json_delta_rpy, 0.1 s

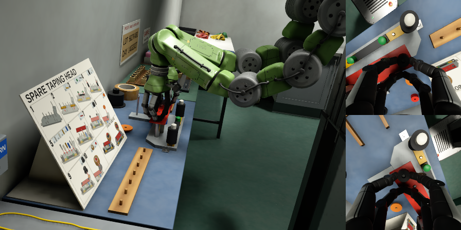R 551 -95 88, -1 1 -100, -88 47 1, 18, tips 18 -16 145, 18 18 145, -18 5 145, -18 -3 145. L 558 56 87, 0 0 -100, 51 86 0, 18, tips 19 16 145, 18 -18 145, -18 -5 145, -18 4 146. Base. Camera 415 1180 525, 7 -93 -35, -98 -12 13

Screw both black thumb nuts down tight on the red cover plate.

{"right": {"position": {"x": 2.0, "y": -0.9, "z": 0.0}, "rotation": {"roll": 0.0, "pitch": 0.1, "yaw": -6.7}, "grip": 0.03}, "left": {"position": {"x": -1.8, "y": -2.1, "z": 0.0}, "rotation": {"roll": 0.0, "pitch": 0.0, "yaw": -7.2}, "grip": 0.03}}
